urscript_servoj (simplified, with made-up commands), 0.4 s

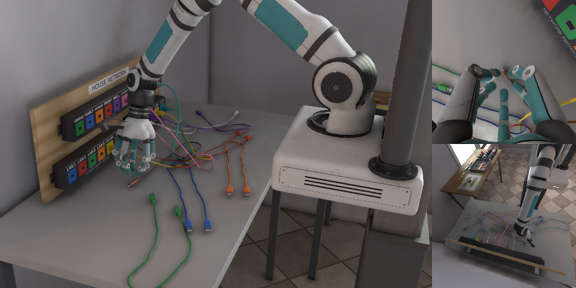R joints 11 49 95 25 40 66, 618 -37 55, 3 27 -96, -10 -96 -27, 34, tips 0 -25 146, 23 -7 147, 15 20 147, -14 20 147, -23 -7 147. Torso joints 731. Base. Camera -2 1071 707, 29 -86 -41, -94 -33 3
servoj([0.1899, 0.8486, 1.6632, 0.4286, 0.7009, 1.1468])
rq_move(201)
set_thumb([0.000, -0.025, 0.146])
set_index([0.023, -0.007, 0.147])
set_middle([0.015, 0.020, 0.147])
set_ring([-0.014, 0.020, 0.147])
set_little([-0.023, -0.007, 0.147])
set_torso([0.731])
set_base([0.000, 0.000, 0.0000])

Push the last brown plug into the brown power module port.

servoj([0.1759, 0.8376, 1.6673, 0.3383, 0.6792, 1.2308])
rq_move(234)
set_thumb([0.000, -0.014, 0.141])
set_index([0.007, -0.002, 0.139])
set_middle([0.005, 0.007, 0.139])
set_ring([-0.005, 0.007, 0.139])
set_little([-0.007, -0.003, 0.139])
set_base([0.000, 0.000, 0.0002])
